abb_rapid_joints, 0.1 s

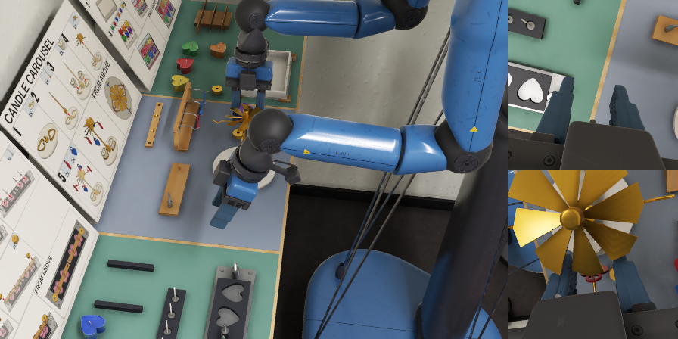R joints -17 0 97 15 -93 -72, 422 -54 936, 0 26 -97, 100 0 -1, 40. L joints 5 -13 112 0 -76 0, 436 246 952, 38 3 -92, 8 -100 0, 40. Torso joints 845. Base. Camera 296 1131 1954, 6 -71 -70, -99 -12 3
T_ROB_R: MoveAbsJ [-16.9,0.3,97.3,14.5,-93.2,-71.6], vmax, fine, tool0;
T_ROB_R: g_MoveTo 39.8;
T_ROB_L: MoveAbsJ [5.1,-13.3,112.0,0.3,-76.3,-0.3], vmax, fine, tool0;
T_ROB_L: g_MoveTo 40.0;
Set_torso [845.0];
Set_base [0.0,0.0,0.0];

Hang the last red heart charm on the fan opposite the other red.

T_ROB_R: MoveAbsJ [-15.5,-0.2,99.2,14.6,-95.0,-72.6], vmax, fine, tool0;
T_ROB_L: MoveAbsJ [5.0,-13.3,112.0,0.3,-76.3,-0.2], vmax, fine, tool0;
Set_base [-0.1,0.1,0.0];
